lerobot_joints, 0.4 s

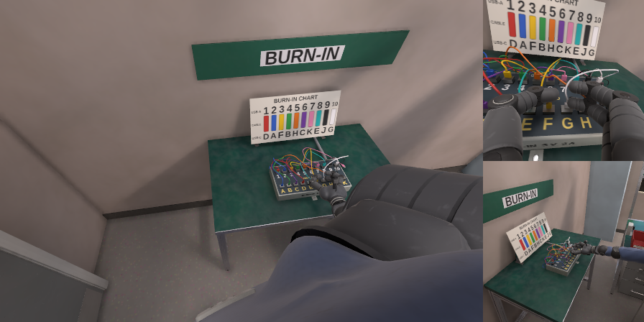R joints -36 5 36 110 -2 -10 110, 403 -727 97, 79 -53 -30, -54 -84 7, 14, tips 0 -19 158, 15 17 160, -15 18 160. Torso joints 943. Base. Head -35 50. Camera 112 -50 955, 53 -36 -77, -57 -82 0
{"j1.pos": -35.9, "j2.pos": 5.1, "j3.pos": 36.3, "j4.pos": 110.2, "j5.pos": -2.5, "j6.pos": -10.3, "j7.pos": 110.1, "grip.pos": 9, "thumb_x.pos": 0.0, "thumb_y.pos": -18.9, "thumb_z.pos": 158.5, "index_x.pos": 15.2, "index_y.pos": 17.3, "index_z.pos": 160.1, "middle_x.pos": -15.2, "middle_y.pos": 17.6, "middle_z.pos": 160.0, "t1.pos": 943.5, "forward.pos": 0.0, "left.pos": 0.0, "turn_left.pos": 0.0, "pan.pos": -34.9, "tilt.pos": 50.1}

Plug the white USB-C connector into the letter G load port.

{"j1.pos": -35.7, "j2.pos": 5.1, "j3.pos": 36.3, "j4.pos": 109.7, "j5.pos": -2.5, "j6.pos": -10.0, "j7.pos": 110.0, "grip.pos": 10, "thumb_x.pos": 0.0, "thumb_y.pos": -19.8, "thumb_z.pos": 158.7, "index_x.pos": 15.2, "index_y.pos": 17.4, "index_z.pos": 160.1, "middle_x.pos": -15.2, "middle_y.pos": 17.1, "middle_z.pos": 159.9, "t1.pos": 943.1, "forward.pos": -0.1, "left.pos": 0.0, "turn_left.pos": 0.0, "pan.pos": -34.8, "tilt.pos": 50.0}
